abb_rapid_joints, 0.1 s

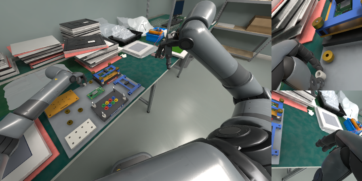R joints 25 71 3 133 67 -97 46, 504 -291 264, 0 0 -100, 100 0 0, 96, tips 17 -13 122, 29 106 123, 6 107 125, -18 107 121. L joints 47 46 -43 80 54 -53 15, 727 218 28, 6 -2 -100, -93 36 -6, 3, tips 15 -32 123, 25 -59 125, 6 -44 72, -13 -40 64. Torso joints 524. Base. Camera 125 -23 526, 63 -19 -75, -29 -96 0
T_ROB_R: MoveAbsJ [24.7,70.9,3.2,132.8,66.9,-97.0,45.5], vmax, fine, tool0;
T_ROB_R: g_MoveTo 96.0;
T_ROB_R: Set_thumb [16.8,-12.7,121.9];
T_ROB_R: Set_index [29.1,106.0,123.5];
T_ROB_R: Set_middle [5.6,107.0,124.6];
T_ROB_R: Set_ring [-18.0,106.8,121.1];
T_ROB_L: MoveAbsJ [46.6,46.2,-42.6,80.5,54.0,-53.2,14.6], vmax, fine, tool0;
T_ROB_L: g_MoveTo 2.9;
T_ROB_L: Set_thumb [15.2,-32.1,123.3];
T_ROB_L: Set_index [24.5,-58.7,124.9];
T_ROB_L: Set_middle [5.6,-44.2,71.5];
T_ROB_L: Set_ring [-13.2,-40.2,63.6];
Set_torso [524.4];
Set_base [0.0,0.0,0.0];

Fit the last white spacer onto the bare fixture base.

T_ROB_R: MoveAbsJ [24.6,70.9,3.4,132.9,66.9,-97.0,45.5], vmax, fine, tool0;
T_ROB_L: MoveAbsJ [47.2,47.4,-41.7,83.7,53.9,-56.0,16.4], vmax, fine, tool0;
T_ROB_L: g_MoveTo 0.0;
T_ROB_L: Set_thumb [17.5,-42.2,120.8];
T_ROB_L: Set_index [23.6,-49.0,121.8];
T_ROB_L: Set_middle [5.6,-44.2,69.2];
T_ROB_L: Set_ring [-13.2,-40.2,61.3];
